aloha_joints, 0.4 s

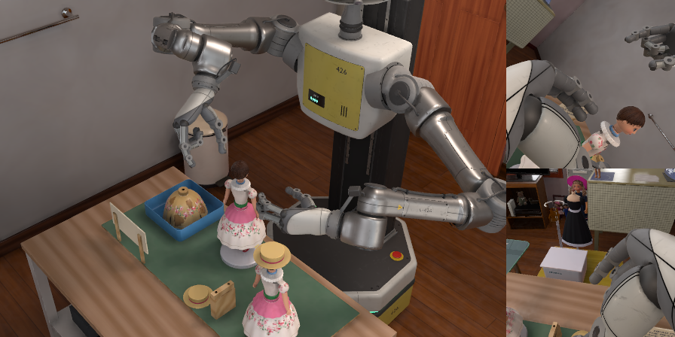R joints 100 36 -59 76 -108 71 -95, 700 106 379, 9 55 -83, 99 -16 0, 44, tips 12 9 134, 16 92 136, 7 47 80, -11 43 71. L joints 29 70 -17 110 142 -39 29, 587 217 258, -27 -96 -7, -96 27 0, 58, tips 13 -14 134, 25 -88 136, 7 -88 135, -11 -44 71. Torso joints 521. Base. Camera 1463 1016 1239, -56 -56 -61, -70 71 -1
[0.512, 1.223, -0.293, 1.921, 2.471, -0.676, 0.508, 0.56, 0.013, -0.014, 0.134, 0.025, -0.088, 0.136, 0.007, -0.088, 0.135, -0.011, -0.044, 0.071, 1.746, 0.631, -1.025, 1.326, -1.889, 1.234, -1.653, 0.42, 0.012, 0.009, 0.134, 0.016, 0.092, 0.136, 0.007, 0.047, 0.080, -0.011, 0.043, 0.071, 0.521, 0.000, 0.000, 0.000]

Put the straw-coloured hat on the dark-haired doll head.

[0.513, 1.226, -0.283, 1.918, 2.477, -0.685, 0.511, 0.56, 0.012, -0.014, 0.134, 0.025, -0.087, 0.135, 0.007, -0.088, 0.135, -0.011, -0.044, 0.071, 1.627, 0.492, -0.948, 0.928, -1.694, 1.040, -2.283, 0.42, 0.012, 0.009, 0.134, 0.016, 0.092, 0.136, 0.007, 0.047, 0.080, -0.011, 0.043, 0.071, 0.521, 0.000, 0.000, 0.000]
